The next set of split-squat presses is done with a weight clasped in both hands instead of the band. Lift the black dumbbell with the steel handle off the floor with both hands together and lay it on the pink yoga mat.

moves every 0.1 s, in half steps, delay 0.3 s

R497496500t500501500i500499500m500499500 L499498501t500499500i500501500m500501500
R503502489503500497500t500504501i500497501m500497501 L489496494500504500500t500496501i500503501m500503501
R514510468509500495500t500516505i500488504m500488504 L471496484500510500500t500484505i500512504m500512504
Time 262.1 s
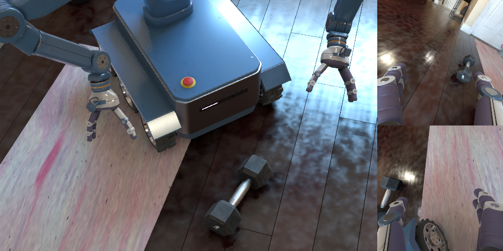C553 R421840504510584446406526523126t500425646i512574647m488574647e368728518 L594839535481543412406467504126t500575645i512426647m488426647e610733584

R530514441512502492500t500506502i500496501m500496501 L454494472501516499500t500494502i500505502m500505502
R549514421512504492500t500516504i500487503m500487503 L440494463503522500500t500484503i500513503m500513503
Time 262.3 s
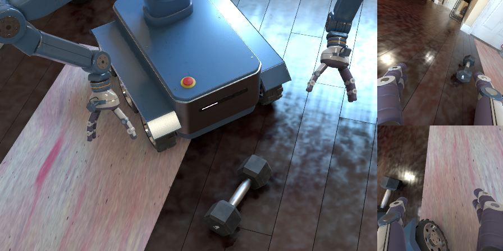C553 R421840504510584446406526523126t500426646i512573647m488573647e368728517 L594839535481543412406467504126t500574646i512427647m488427647e610733584

R562510411510508493500t500499499i500501499m500501499 L435494460503524500500t500501500i500500499m500500499
R570504411509510495500t500511501i500491502m500491502 L435496463503524500500t500488501i500509501m500509501
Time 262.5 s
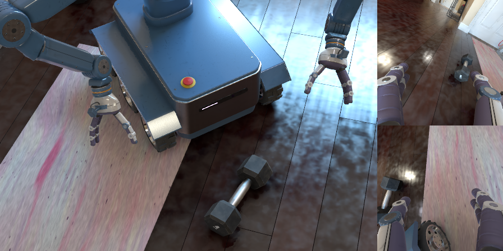C553 R423842500512585449407528524116t500434649i512567649m488567649e372727512 L590839533477543413406467508116t500566648i512432649m488432649e609733582

R579496417506510495500t500496498i500503499m500503499 L437494463501522501500t500503498i500497499m500497499
R586490425503510494500t500489496i500507497m500507497 L442494464501522501500t500511496i500492497m500492497
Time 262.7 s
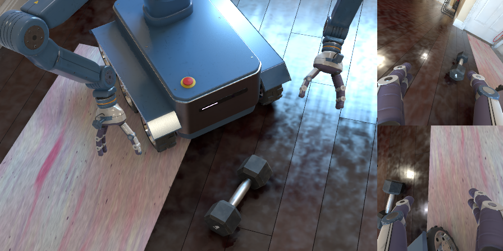C553 R429844491514587453408529527106t500440650i512563650m488563650e386723499 L583838529470545416407467516106t500560649i512437650m488437650e607731577

R592486435500512494500 L447494467501520501500
R598482443499512493500 L449494469501518499500
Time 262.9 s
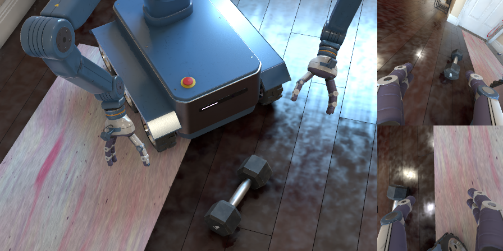C553 R435845483514588454410530530106t500440650i512563650m488563650e404719489 L578838526465545418408467521105t500560650i512438650m488438650e603731571

R605480451497512491500 L450494470501518499500
R604480462496510490500 L453494473501518501500
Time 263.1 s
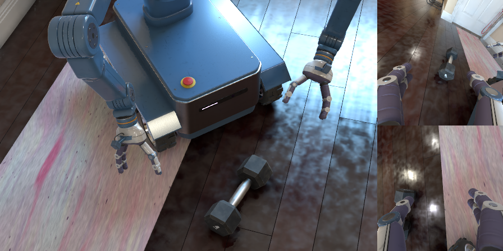C553 R446844473513588455412531535115t500434647i512566648m488566648e421715485 L570838521456546422411466530114t500566647i512434648m488434648e600730566

R611478472496510490500 L454496472501518501500
R609478482497510489500 L455496473500516500500
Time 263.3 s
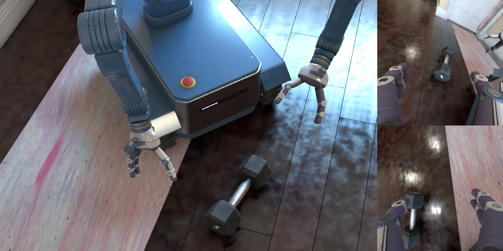C553 R456842467513588454414534539122t500430646i512569647m488569647e438711484 L565837518452546426413466535123t500570646i512431647m488431647e596729562

R611480492496510487500 L455494473500514500500
R612482502496510487500 L457494475501514499500
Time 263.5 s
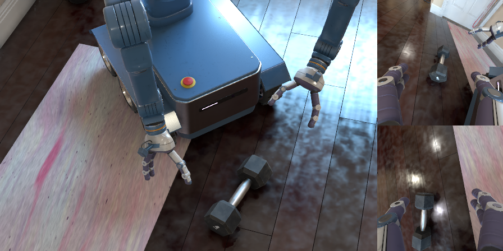C553 R468840463514586452417537542123t500429645i512569647m488569647e453709486 L560837515447546429416465541124t500571646i512430647m488430647e593728558

R599484508497508489500 L464496479501512499500
R580486512497506489500 L471496484500510500500
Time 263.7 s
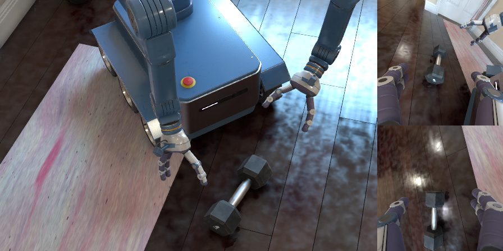C553 R480838461516585450421541545124t500429645i512569647m488569647e466706491 L555837512443547433418465546124t500571646i512430647m488430647e589728554

R548492510499504493500 L482498492501506501500
R522496506 L492498497
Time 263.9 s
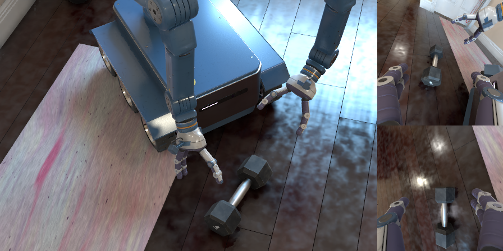C553 R488837461517584449423544547124t500429645i512570647m488570647e478706498 L551837510441547435420465548124t500571646i512430647m488430647e585727551

L497498500500502500500
hold
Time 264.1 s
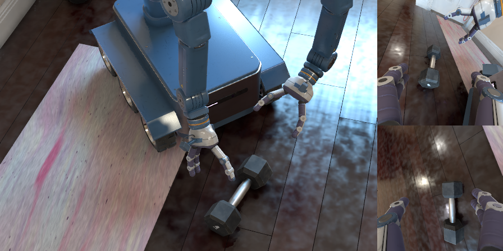C553 R498835463519583447427548549124t500429645i512570647m488570647e486705504 L548836508438547438422465552124t500571646i512430647m488430647e583727549

hold
hold
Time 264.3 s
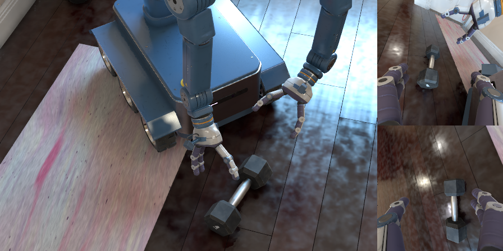C553 R500835463519583447427548549124t500429645i512570647m488570647e488705506 L547836508437548439422465552124t500571646i512430647m488430647e582727548

hold
R497496503 L500496503
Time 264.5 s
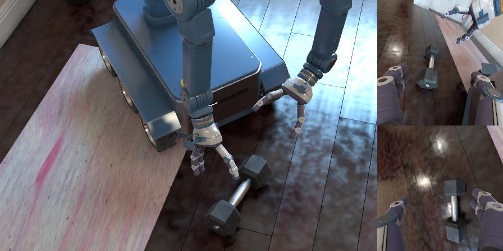C553 R500835463519583447427548549124t500429645i512570647m488570647e488705506 L547836507437548439423465553124t500571646i512430647m488430647e582727548

hold
hold
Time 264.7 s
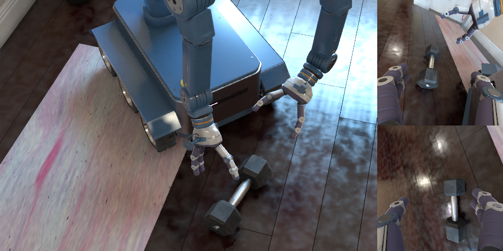C553 R500835463519583448427548549124t500429645i512570647m488570647e488705506 L547836507437548439423465553124t500571646i512430647m488430647e582727548

hold
R500500503
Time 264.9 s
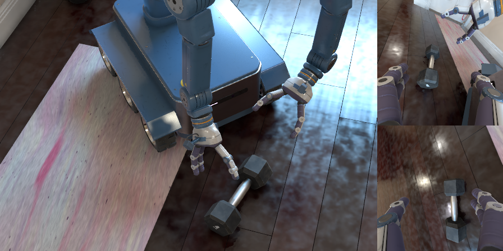C553 R500835463519583448427548549124t500429645i512570647m488570647e488705506 L547836508437548439423465553124t500571646i512430647m488430647e582727548

R500508503e493526490 L500508503e499524499
R499524501e493542490 L500526503e496542498
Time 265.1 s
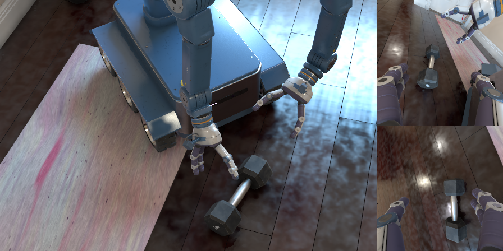C553 R500835463519583448427548549124t500429645i512570647m488570647e488705506 L547836508437548439423465553124t500571646i512430647m488430647e582727548

R499540501e492558488 L499542501e496558498
R499546501e493562490 L500546500e496562498
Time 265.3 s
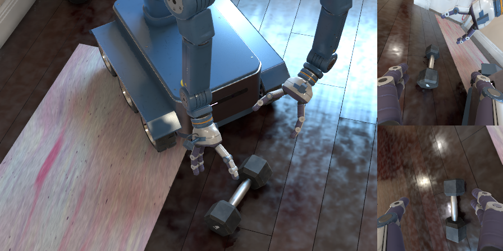C553 R500835463519583448427548549124t500429645i512570647m488570647e488705506 L547836508437548439423465553124t500571646i512430647m488430647e582727548

R500544500e493560490 L500542500e496560498
R500538500e495556491 L499536501e496554498
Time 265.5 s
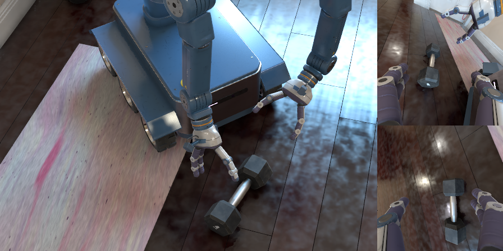C553 R500837463519583448427548549124t500429645i512570647m488570647e488708505 L547839508437548439423465553124t500571646i512430647m488430647e582729548

R500534503e495552491 L499534501e499552499
R500530503e496548493 L499532501e497550500
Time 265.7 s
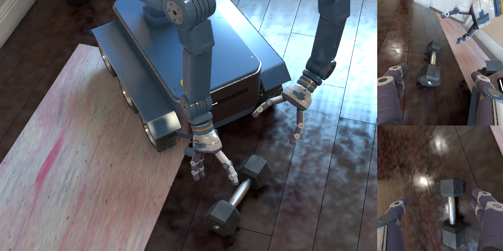C553 R500843463519583448427548549124t500429645i512570647m488570647e487713505 L547844508437548439423465553124t500571646i512430647m488430647e582735548

R499526501e495544494 L499526501e499544499
R499514501e496532496 L499514501e499530499
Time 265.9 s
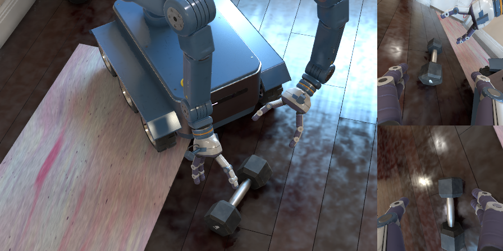C553 R500848463519583448427548549124t500429645i512570647m488570647e487717505 L547849508437547439423465553124t500571646i512430647m488430647e582739548

Re497518497
hold
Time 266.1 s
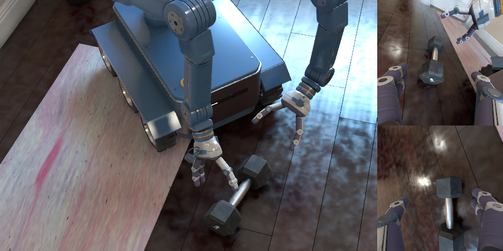C553 R500852463519583448427548549124t500429645i512570647m488570647e487721505 L547853508437547439423465553124t500571646i512430647m488430647e582743548

hold
hold
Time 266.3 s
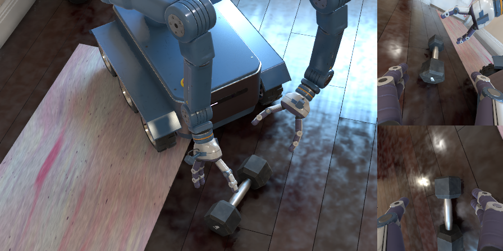C553 R500853463519583448427548549124t500429645i512570647m488570647e488723505 L547854508437547439423465553124t500571646i512430647m488430647e582745548

R502518496 L493518496
R503538492 L485540490
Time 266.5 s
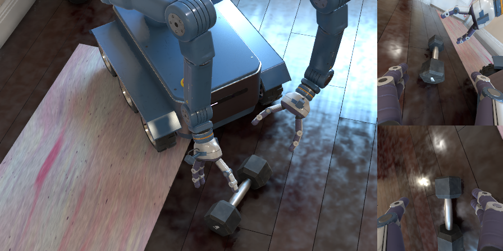C553 R500853463519583448427548549124t500429645i512570647m488570647e488723506 L547854508437548439423465553124t500571646i512430647m488430647e582744548

R505562485 L476564484
R508574482 L472576479
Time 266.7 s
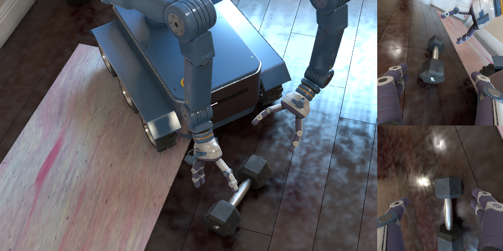C553 R500853463519583448427548549124t500429645i512570647m488570647e488723506 L547854508437548439423465553124t500571646i512430647m488430647e582744548

R508580479 L470580474
R508572476 L468574472499498499500
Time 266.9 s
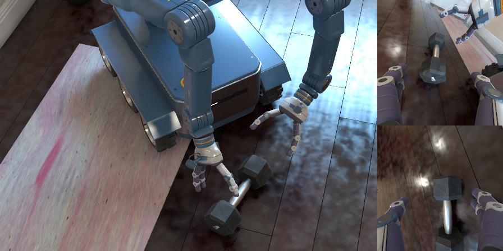C553 R500858462519583448427548549124t500429645i512570647m488570647e487727504 L545860506437548439423464553124t500571646i512430647m488430647e580749547

R508556479 L471558475
R505538485 L476538481
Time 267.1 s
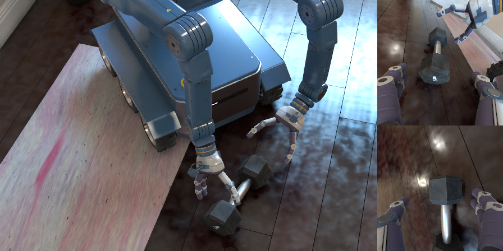C553 R501867459519583448427548549124t500429645i512570647m488570647e485735501 L542868504436547439423464553124t500571646i512430647m488430647e576757546

R503524489 L483522485
R503514492 L488510490
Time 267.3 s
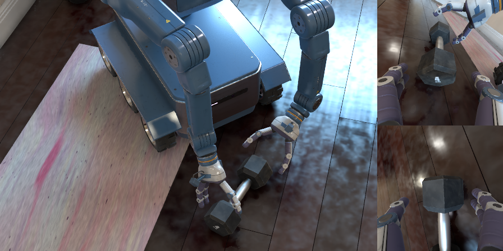C553 R502873457519583448427548549124t500429645i512570647m488570647e483743499 L540874501437547439423465553124t500571646i512430647m488430647e571766546

L493502496
R500500500 L497500500500500500500
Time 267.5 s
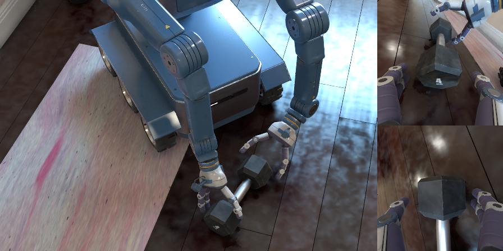C553 R503878455519583448427548549124t500429645i512570647m488570647e482748499 L537880498437547438423465553124t500571646i512430647m488430647e568771547

hold
hold
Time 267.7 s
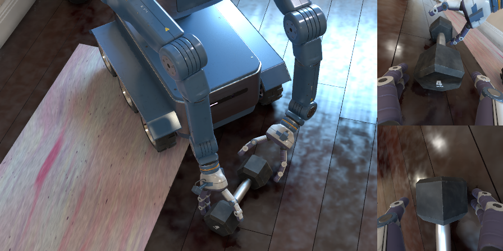C553 R503880454519583448427548549124t500429645i512570647m488570647e481750499 L536881497437547438422465552124t500571646i512430647m488430647e567772547

Rt500506500i500495500m500495500 Lt500495500i500505500m500505500
L500496500
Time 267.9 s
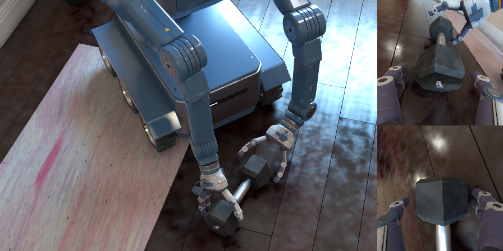C553 R503880454519583448427548549124t500429645i512570647m488570647e481751499 L536881497437547438422465552124t500571646i512430647m488430647e567773547

Ri500496500m500496500 Lt500496500i500505500m500505500
Rt500502500i500496500m500496500 Lt500497500i500505500m500505500
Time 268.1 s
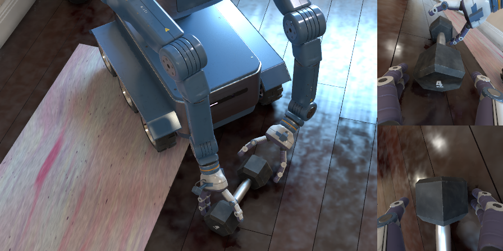C553 R503880454519583448427548549123t500429645i512569647m488569647e481751499 L536881497437547438422465552123t500571646i512430647m488430647e567773547

Rt500502500i500496500m500496500 Li500505500m500505500
Rt500502500i500496500m500496500 Lt500498500i500505500m500505500
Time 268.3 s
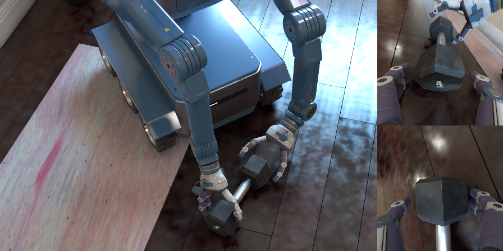C553 R503880454519583448427548549115t500434646i512565647m488565647e481751499 L536881497437547438422465552116t500567646i512434647m488434647e567773547

Rt500503500i500496500m500496500 Lt500497500i500505500m500505500
Rt500503500i500496500m500496500 Lt500497500i500505500m500505500
